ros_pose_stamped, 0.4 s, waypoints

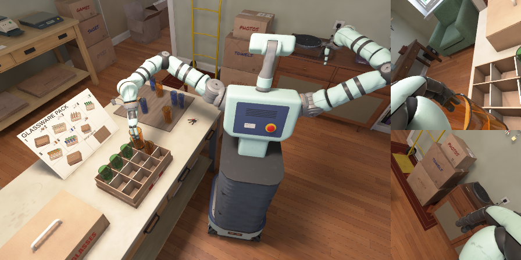R 429 -347 1154, 0 0 -100, 100 0 0, 81, tips 13 -10 103, 18 89 104, 3 90 105. L -169 565 1028, 2 0 -100, 90 43 2, 48, tips 12 -10 105, 18 -72 106, 3 -71 106. Base. Camera -826 161 1768, 69 12 -71, 17 -99 -1
right_pose: {position: {x: 0.4286, y: -0.3470, z: 1.1540}, orientation: {x: -0.707, y: -0.708, z: 0.000, w: 0.002}}
right_gripper: {position: 0.0806}
right_thumb: {thumb_x: 0.0126, thumb_y: -0.0104, thumb_z: 0.1033}
right_index: {index_x: 0.0178, index_y: 0.0890, index_z: 0.1043}
right_middle: {middle_x: 0.0034, middle_y: 0.0896, middle_z: 0.1053}
left_pose: {position: {x: -0.1688, y: 0.5646, z: 1.0277}, orientation: {x: 0.534, y: 0.845, z: 0.004, w: 0.010}}
left_gripper: {position: 0.0485}
left_thumb: {thumb_x: 0.0122, thumb_y: -0.0100, thumb_z: 0.1045}
left_index: {index_x: 0.0180, index_y: -0.0715, index_z: 0.1055}
left_middle: {middle_x: 0.0034, middle_y: -0.0706, middle_z: 0.1056}
base: {forward: 0.0000, left: 0.0000, turn_left: 0.000}

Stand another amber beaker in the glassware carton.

right_pose: {position: {x: 0.4292, y: -0.3470, z: 1.1536}, orientation: {x: -0.707, y: -0.707, z: 0.001, w: 0.002}}
left_pose: {position: {x: -0.1965, y: 0.5653, z: 1.0161}, orientation: {x: 0.526, y: 0.850, z: 0.004, w: 0.004}}
left_gripper: {position: 0.0334}
left_thumb: {thumb_x: 0.0136, thumb_y: -0.0283, thumb_z: 0.1015}
left_index: {index_x: 0.0171, index_y: -0.0591, index_z: 0.1046}
left_middle: {middle_x: 0.0036, middle_y: -0.0618, middle_z: 0.1035}
